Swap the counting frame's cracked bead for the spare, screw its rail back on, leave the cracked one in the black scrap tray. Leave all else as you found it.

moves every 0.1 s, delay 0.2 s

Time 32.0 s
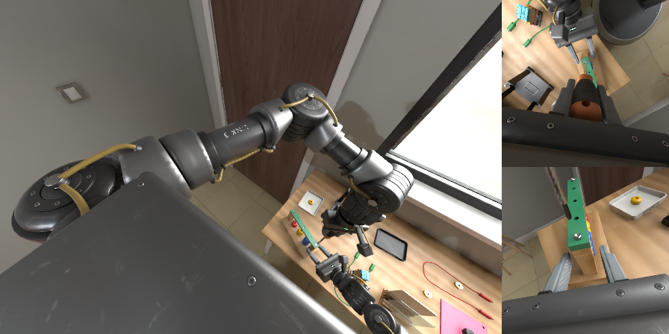C552 R565701296463547580591500542045e603632190 L566649295500600499401500513032e524556331

hold
R500500500
R500500500500500500493
hold
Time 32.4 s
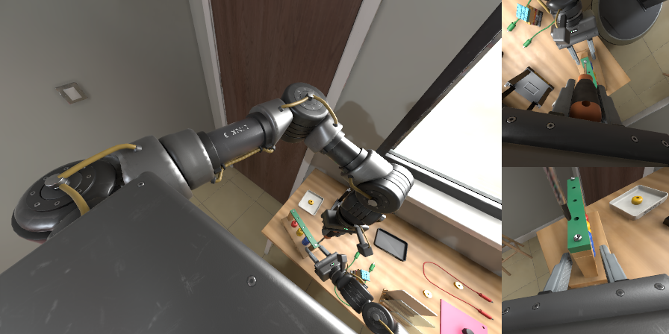C552 R565701297463547580591500542045e603632191 L566649295500600499401500513032e524556331

R499500500500500500493
hold
R500500500500500500493
hold
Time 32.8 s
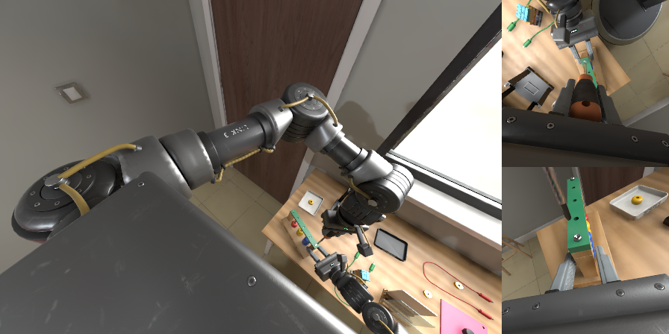C552 R565701297463547580591500542032e603632190 L566649295500600499401500513032e524556331

R500500500500500500493
hold
R499499500500500500493
R499499500500500500504
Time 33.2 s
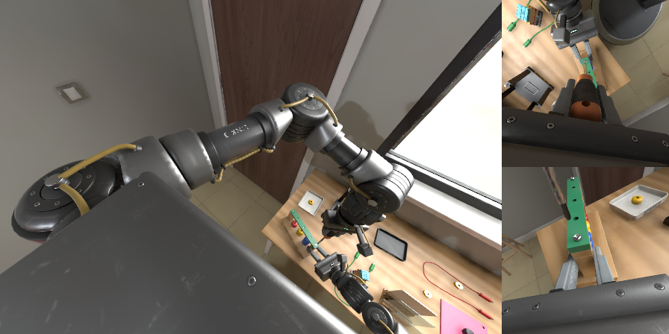C552 R565701297463547580591500542024e603632191 L566649295500600499401500513032e524556331

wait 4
R500500500500500500500
hold
L499504500
L499508500
L499511500
L499511501
